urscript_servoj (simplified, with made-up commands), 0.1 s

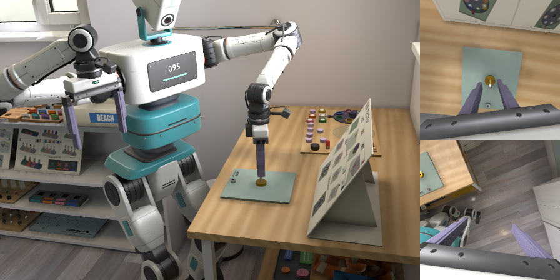R joints 170 83 -131 128 -59 115 -132, 262 -359 304, 0 0 -100, 0 -100 0, 128. L joints 104 28 -117 107 -83 67 -61, 416 106 66, 0 0 -100, 69 -73 0, 44. Torso joints 334. Base. Camera 1287 -889 748, -68 61 -40, 69 72 -7
right: servoj([2.9629, 1.4554, -2.2811, 2.2303, -1.0216, 2.0093, -2.2956])
right: rq_move(0)
left: servoj([1.8236, 0.4806, -2.0489, 1.8735, -1.4537, 1.1656, -1.0673])
left: rq_move(167)
set_torso([0.334])
set_base([0.000, 0.000, 0.0000])

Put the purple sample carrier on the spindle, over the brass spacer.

right: servoj([2.9632, 1.4547, -2.2807, 2.2313, -1.0207, 2.0088, -2.2942])
left: servoj([1.9095, 0.5566, -2.0208, 1.9243, -1.3870, 1.2330, -1.0982])
set_base([0.000, 0.000, 0.0001])
